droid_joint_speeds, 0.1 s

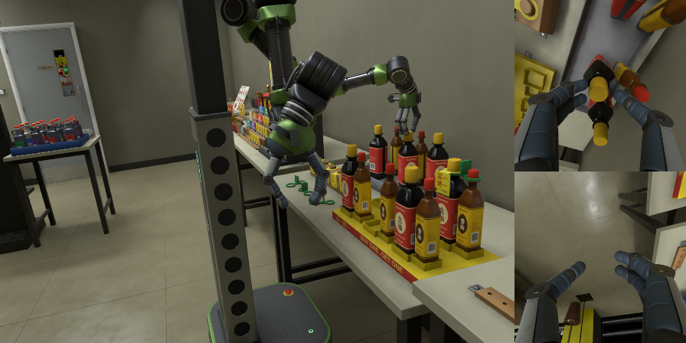R joints 97 5 114 -41 -104 -99, -40 -641 282, -3 -21 -98, 99 -17 1, 42, tips 0 -30 145, 12 29 147, -12 29 146. L joints -36 32 68 -33 -78 -123, 611 -99 244, 0 0 -100, 94 34 0, 37, tips 0 28 145, 12 -26 147, -12 -27 147. Torso joints 759. Base. Camera -257 -1249 536, 22 93 -29, 96 -25 -10

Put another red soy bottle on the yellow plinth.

[0.00, 0.00, 0.00, 0.00, 0.00, 0.00, 0.67, 0.000, 0.000, 0.000, 0.000, 0.000, 0.000, 0.000, 0.000, 0.000, 0.00, 0.00, -0.08, -0.01, 0.07, 0.04, 0.77, 0.000, -0.015, 0.000, 0.000, 0.026, 0.000, 0.000, 0.014, 0.000, 0.000, 0.000, 0.000, 0.00]
